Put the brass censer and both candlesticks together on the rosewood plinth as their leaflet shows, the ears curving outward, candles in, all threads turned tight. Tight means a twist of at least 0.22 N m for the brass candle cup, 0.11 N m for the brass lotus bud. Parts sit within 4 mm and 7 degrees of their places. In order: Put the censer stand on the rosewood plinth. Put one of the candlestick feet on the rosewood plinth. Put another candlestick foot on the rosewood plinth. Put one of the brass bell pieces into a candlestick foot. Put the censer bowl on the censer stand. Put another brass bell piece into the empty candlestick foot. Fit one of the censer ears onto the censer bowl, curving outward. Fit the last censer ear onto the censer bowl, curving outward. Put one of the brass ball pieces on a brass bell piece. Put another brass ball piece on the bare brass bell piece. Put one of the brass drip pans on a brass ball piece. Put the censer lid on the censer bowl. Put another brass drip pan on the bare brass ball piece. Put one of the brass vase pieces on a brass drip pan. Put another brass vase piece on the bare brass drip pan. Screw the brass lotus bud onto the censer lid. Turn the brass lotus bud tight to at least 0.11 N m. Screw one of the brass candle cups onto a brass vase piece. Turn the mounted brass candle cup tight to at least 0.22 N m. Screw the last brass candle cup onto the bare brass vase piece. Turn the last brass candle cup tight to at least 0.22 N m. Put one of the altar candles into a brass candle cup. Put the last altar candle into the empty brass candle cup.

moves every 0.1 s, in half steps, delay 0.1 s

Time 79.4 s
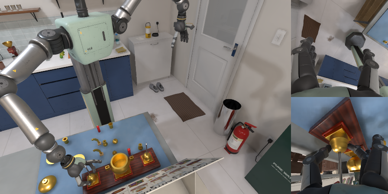C539 R426702342547588495514498599041t500470645i523588641m500529647r477581644e351583381 L563593526500600500431500427126t500576645i523426647m500426647r477426647e508504578

R490482502t500495500m500505500r500501499
R482466504t500492500i500507495m500508500r500512493
R479458506t500494500i500511492m500507500r500515491
R483458506i500511492m500504500r500515490
R504456501t500499500i500508493m500501500r500512491
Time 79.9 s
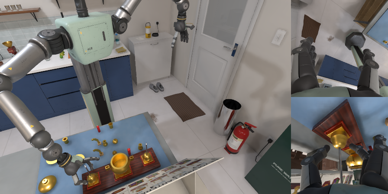C539 R423695342547588495513498599054t500463645i523595635m500535646r477591638e345578382 L563593526500600500431500427126t500576645i523426647m500426647r477426647e508503578

R524458499i500505496r500509493
R522474499i500503497
Rr500503497
R500498502i500504497
Rr500501499
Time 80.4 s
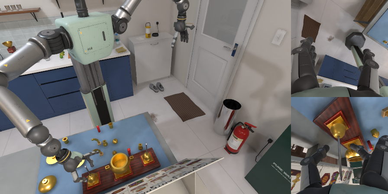C539 R426688342547588495513498599055t500463645i523600632m500536646r477601630e345576382 L563593526500600500431500427126t500576645i523426647m500426647r477426647e508503578

R495494503t500502500m500499500
R488478502t500505500i500501499m500495500
R479458506t500508500m500492500
R467442519500496500500t500511500m500489500
R461438539500492502500t500512500m500488500
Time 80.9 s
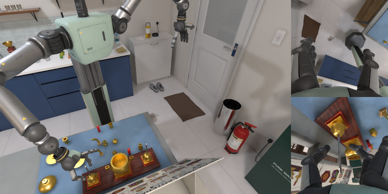C539 R423683343547588495512498599045t500468645i523603629m500530646r477602629e338572384 L563593526500600500431500427126t500576645i523426647m500426647r477426647e508504578

R468462564501486504500t500503500m500498500
R483496583503480504500t500505499i500498502m500492498r500498502
R493518593503476505500t500501500i500500499m500499500r500501500
R497528593503476505500t500505500m500496500
R500532596501474506500m500497501
